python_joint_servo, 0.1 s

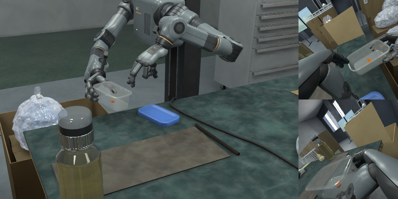R joints 58 -9 -65 46 -74 4 -157, 497 410 85, -25 92 -29, 97 26 1, 70, tips 17 5 124, 28 92 125, 6 90 124, -14 43 56. L joints -37 58 53 129 75 -76 22, 381 519 164, 6 -16 -99, -97 -26 -2, 96, tips 17 13 122, 29 -105 124, 6 -107 124, -13 -40 67. Torso joints 517. Camera 924 1639 623, -41 -82 -40, -89 45 0
right.servo_j([1.005, -0.159, -1.137, 0.807, -1.300, 0.073, -2.747])
right.gripper.move(0.070)
right.move_thumb(0.017, 0.005, 0.124)
right.move_index(0.028, 0.092, 0.125)
right.move_middle(0.006, 0.090, 0.124)
right.move_ring(-0.014, 0.043, 0.056)
left.servo_j([-0.651, 1.010, 0.920, 2.254, 1.314, -1.324, 0.384])
left.gripper.move(0.096)
left.move_thumb(0.017, 0.013, 0.122)
left.move_index(0.029, -0.105, 0.124)
left.move_middle(0.006, -0.107, 0.124)
left.move_ring(-0.013, -0.040, 0.067)
torso.move(0.517)

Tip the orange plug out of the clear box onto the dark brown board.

right.servo_j([1.002, -0.159, -1.130, 0.809, -1.314, 0.077, -2.738])
right.gripper.move(0.055)
right.move_thumb(0.020, 0.040, 0.119)
right.move_index(0.027, 0.074, 0.125)
right.move_middle(0.006, 0.071, 0.121)
right.move_ring(-0.013, 0.043, 0.056)
left.servo_j([-0.542, 1.161, 0.766, 2.174, 1.280, -1.266, 0.496])
left.move_index(0.029, -0.106, 0.124)
